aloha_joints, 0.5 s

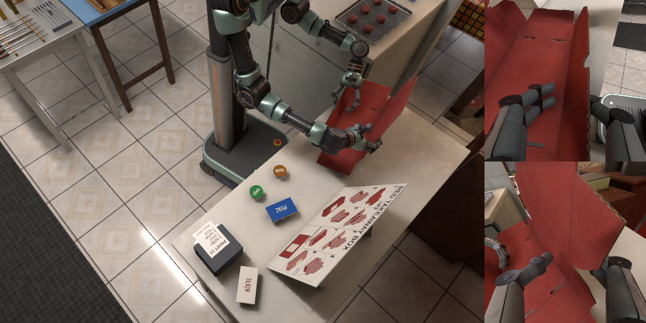R joints 15 5 76 62 -66 19, 595 -93 962, 43 77 -48, 85 -52 -6, 35, tips 0 -27 145, 12 23 146, -12 27 147. L joints -5 -3 90 43 -74 -3, 436 54 864, 22 -69 -69, -98 -16 -15, 31, tips 0 25 145, 12 -24 146, -12 -22 146. Torso joints 852. Base. Camera 587 -953 2024, -27 41 -87, 83 56 1
[-0.084, -0.061, 1.574, 0.744, -1.296, -0.056, 0.25, 0.000, 0.025, 0.145, 0.012, -0.024, 0.146, -0.012, -0.022, 0.146, 0.256, 0.081, 1.326, 1.089, -1.153, 0.334, 0.28, 0.000, -0.027, 0.145, 0.012, 0.023, 0.146, -0.012, 0.027, 0.147, 0.852, 0.000, 0.000, 0.000]

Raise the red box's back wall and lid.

[-0.068, -0.061, 1.529, 0.739, -1.296, -0.057, 0.29, 0.000, 0.025, 0.145, 0.012, -0.024, 0.146, -0.012, -0.034, 0.151, 0.224, 0.131, 1.409, 1.070, -1.368, -0.074, 0.26, 0.000, -0.028, 0.146, 0.012, 0.021, 0.146, -0.012, 0.026, 0.147, 0.851, 0.000, 0.000, 0.000]
